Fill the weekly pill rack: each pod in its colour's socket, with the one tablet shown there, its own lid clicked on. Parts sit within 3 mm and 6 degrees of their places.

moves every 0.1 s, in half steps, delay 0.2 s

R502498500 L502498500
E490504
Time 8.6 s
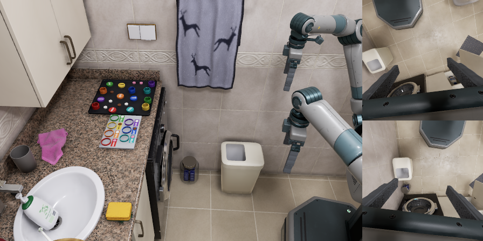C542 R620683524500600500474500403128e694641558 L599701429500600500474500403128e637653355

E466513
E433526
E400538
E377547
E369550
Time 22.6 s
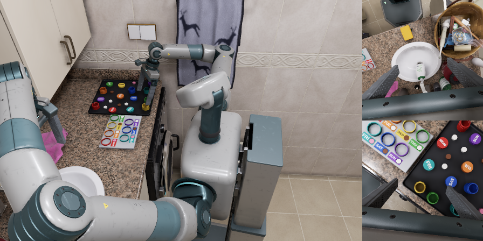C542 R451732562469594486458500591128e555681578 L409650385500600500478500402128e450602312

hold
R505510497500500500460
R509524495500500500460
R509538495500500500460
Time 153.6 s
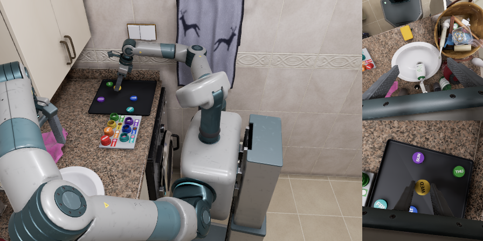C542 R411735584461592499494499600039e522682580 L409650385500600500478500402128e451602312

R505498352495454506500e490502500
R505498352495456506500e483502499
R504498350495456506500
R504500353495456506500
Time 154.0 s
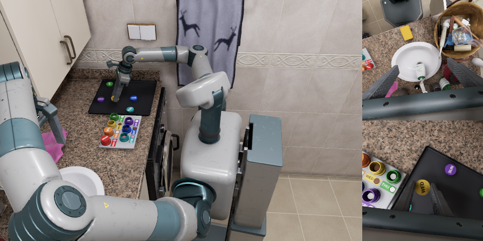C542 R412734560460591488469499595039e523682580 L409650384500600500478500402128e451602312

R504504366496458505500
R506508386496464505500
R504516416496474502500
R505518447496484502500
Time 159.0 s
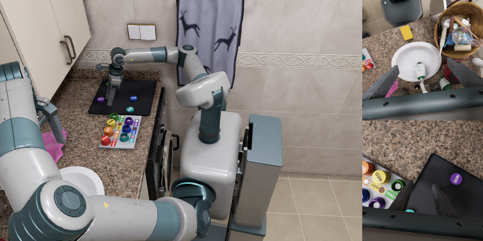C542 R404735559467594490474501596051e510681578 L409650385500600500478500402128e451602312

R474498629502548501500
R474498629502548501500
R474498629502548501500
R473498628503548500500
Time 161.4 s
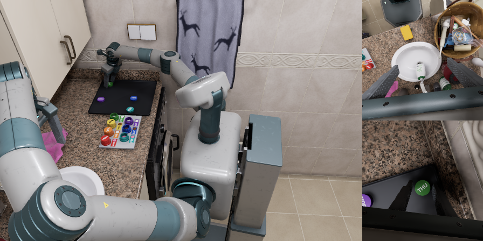C542 R392750619470594517550500586051e490685571 L409650385500600500478500402128e451602312

hold
hold
hold
R503494497
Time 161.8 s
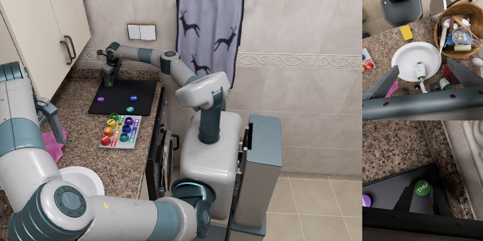C542 R392750619470594517550500586040e490685571 L409650385500600500478500402128e451602312

R503476497
R504454493500498500500
R507428475502492501500
R514418452502482501500
R523430421502468504500
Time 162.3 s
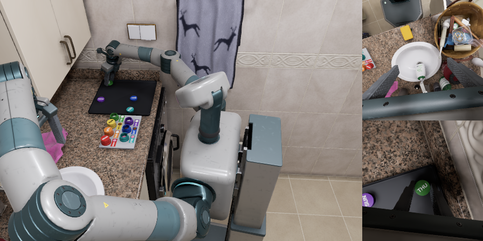C542 R392746618470594517550500587040e490684571 L409650385500600500478500402128e451602312

R529450395501456506500
R535474379501448506500
R537488370499444504500
R537496367499442504500
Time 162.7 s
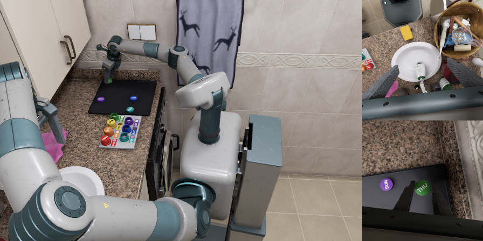C542 R395735605465593513533499594040e500680575 L409650384500600500478500402128e451602312

R535498366498442506500
R537498367498442506500
R537498367496442507500e541504510
R537498367496440507500e533502507
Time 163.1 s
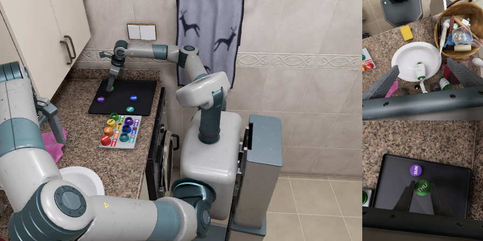C542 R401735584460592501501499600040e512682578 L409650385500600500478500402128e451602312

R538500366496440505500e526502503
R538500365496442505500e516502503
R535500369496444505500
R534504380495448503500
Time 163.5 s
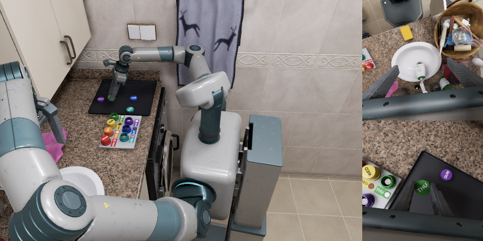C542 R407734562458590487467499594040e519682580 L409650385500600500478500402128e451602312

R528510399495454503500
R521516427495466503500
R514520452496478502500
R509514474
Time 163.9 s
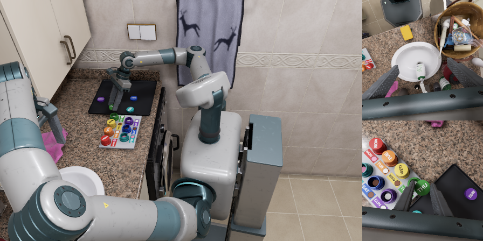C542 R412736543462589473442500581040e521683580 L409650384500600500478500402128e451602312

hold
R502500494500498500500
hold
hold
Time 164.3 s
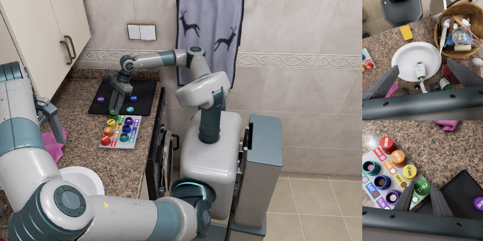C542 R413738539464588469436500577040e520684580 L409650385500600500478500402128e451602312

R501498498
hold
hold
R501500498
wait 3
R501506498
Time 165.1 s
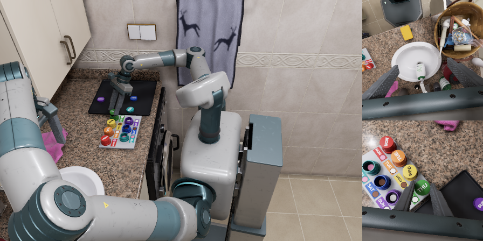C542 R413739539464588469436500577040e520684580 L409650385500600500478500402128e451602312

R503514500
R501516498
R500510497
R497504495
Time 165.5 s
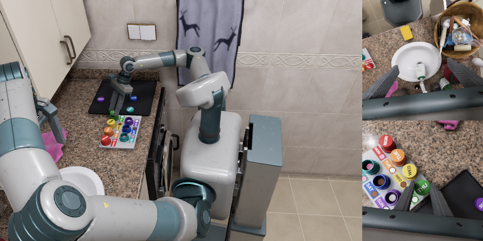C542 R413740539464588469436500577040e520684580 L409650385500600500478500402128e451602312

R494502492
R494502492507500495500
R496502492512500489500
R499506494515500484500
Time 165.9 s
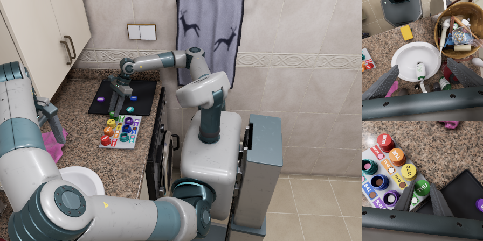C542 R413742538464588469436500577040e520685580 L409650385500600500478500402128e451602312

R500512497514500483500
R501520498510500488500
R503524500
R503526500
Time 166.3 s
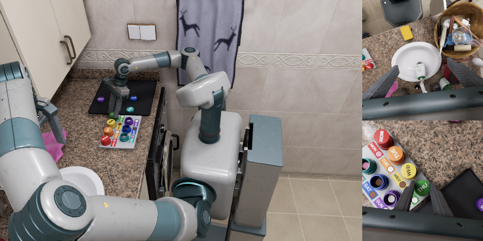C542 R412743538472593476436500577040e513684579 L409650384500600500478500402128e450602312

hold
R501514498
R501504498
R501502498
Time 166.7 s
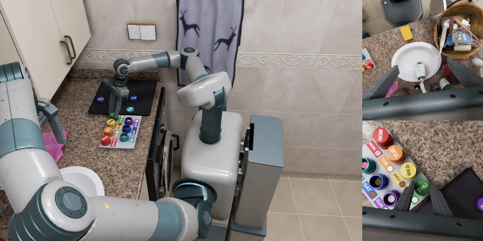C542 R413743538472593478436499577040e512684578 L410650384500600500478500402128e450602312

hold
hold
hold
hold
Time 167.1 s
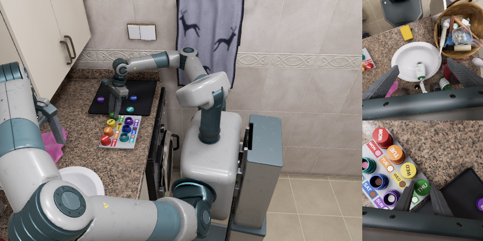C542 R413743538474594478436500577040e511684578 L409650384500600500478500402128e450602312

hold
R501502498500500500510
R501502498500500500508
hold
hold
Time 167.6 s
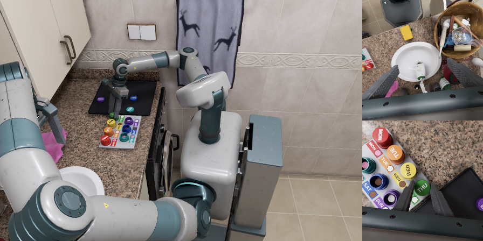C542 R413743538474594478436500577050e511684578 L409650384500600500478500402128e450602312

R504486498
R507468501
R520454514500494500500
R539450535500482500500
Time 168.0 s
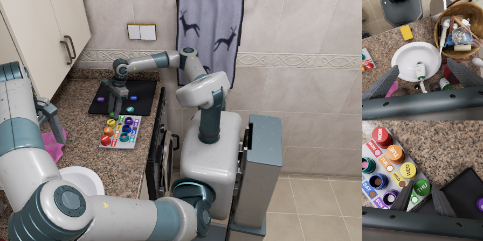C542 R413743538474594478436500577048e512684578 L409650385500600500478500402128e451602312

R563460559500470500500
R580478573500462500500
R581502574500460500503
R572524564501464498500
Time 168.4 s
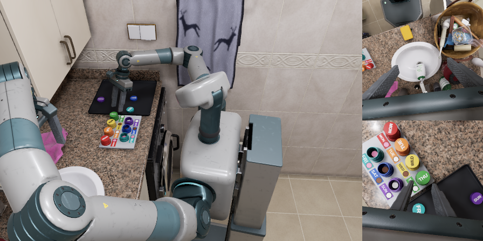C542 R419736545476594475428500569048e517682579 L409650384500600500478500402128e451602312

R551538545501472498500
R529538524501480498500
R515530510500488500500
R506516502
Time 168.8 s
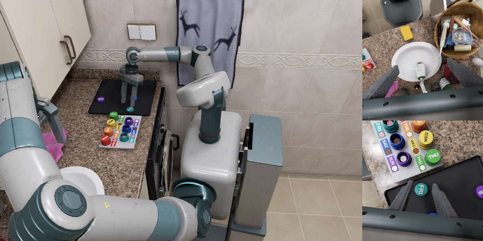C542 R431739555482594471415500553051e527683580 L409650385500600500478500402128e451602312

hold
hold
hold
hold
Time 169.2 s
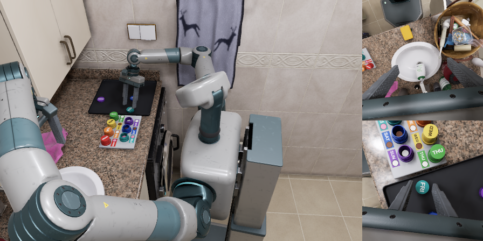C542 R432743556483594470413500550051e528684581 L409650385500600500478500402128e451602312

R501514498e496496502
R501530498
R501540498
R501536498
R501524498
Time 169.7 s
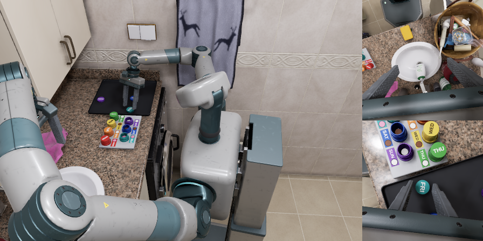C542 R432746556483594470413500550051e528684581 L409650385500600500478500402128e451602312

hold
hold
hold
R503498497500500500477
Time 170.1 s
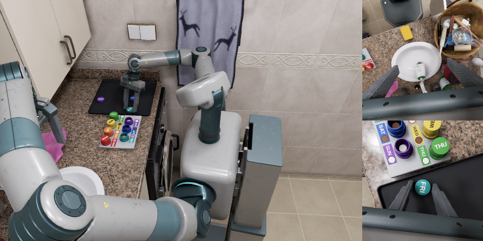C542 R432750557483594470414500550051e528684581 L409650385500600500478500402128e451602312

hold
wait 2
R500494497
R500478497
R499456494
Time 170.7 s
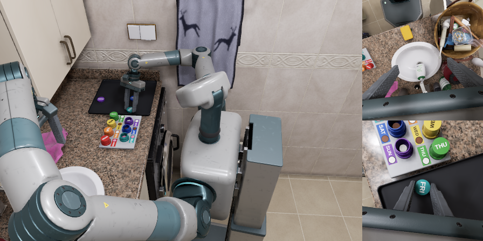C542 R432750556483594470414500550040e529684581 L409650385500600500478500402128e451602312

R501434480500502500500
R503422458499506502500
R504430429496512502500
R502448403495516503500
